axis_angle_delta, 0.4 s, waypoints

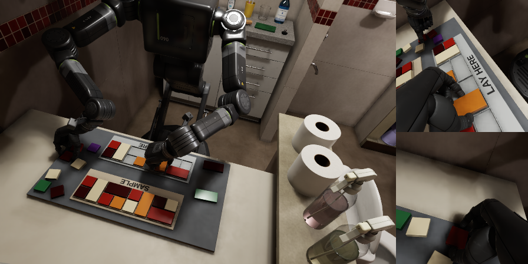R 586 -222 827, 42 -4 -91, -9 -100 0, 26, tips 15 18 125, 15 75 125, 7 44 74, -10 40 66, -22 40 59. L 518 105 840, -21 11 -97, 1 99 11, 19, tips 15 -22 124, 15 -69 125, 6 -44 67, -10 -42 59, -22 -41 54. Base. Camera 985 270 1515, -69 -8 -72, -23 97 11

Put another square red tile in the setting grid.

right position: 0.0 0.0 0.0; gripper: 0.5; thumb: 0.0 0.9 0.0; index: 0.1 -0.8 0.0; middle: 0.0 0.0 0.0; ring: 0.0 0.0 0.0; little: 0.0 0.0 0.0
left position: 0.0 0.0 -0.1; rotation: 0.99 0.13 0.06 0.1; gripper: 2.3; thumb: 0.0 0.3 0.0; index: 0.0 -0.3 0.0; middle: 0.0 0.0 0.0; ring: 0.0 0.1 0.1; little: 0.0 0.0 0.0
base: 0.0 0.0 0.0
